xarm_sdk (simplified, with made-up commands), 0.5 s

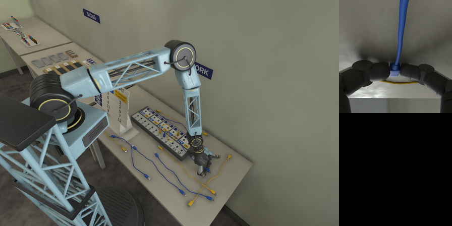R 424 -584 6, 1 -44 -90, 99 -14 8, 11, tips 0 -19 157, 30 122 159, 0 15 160, -30 115 165. Base. Camera -250 -558 1050, 68 26 -69, 41 -91 6
arm.set_servo_cartesian([424.0, -583.8, 6.0, 174.9, 26.0, 79.9])
arm.set_gripper_position(63)
arm.move_thumb(0.0, -19.3, 156.5)
arm.move_index(30.3, 122.4, 159.1)
arm.move_middle(0.0, 15.3, 160.0)
arm.move_ring(-30.3, 115.3, 164.9)
base.move(0.0, 0.0, 0.0)

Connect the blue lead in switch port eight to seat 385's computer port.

arm.set_servo_cartesian([423.5, -586.4, 3.0, 175.2, 27.9, 79.8])
arm.set_gripper_position(57)
arm.move_thumb(0.0, -19.7, 157.7)
arm.move_index(30.3, 121.6, 160.1)
arm.move_middle(0.0, 13.3, 159.1)
arm.move_ring(-30.3, 120.4, 160.0)
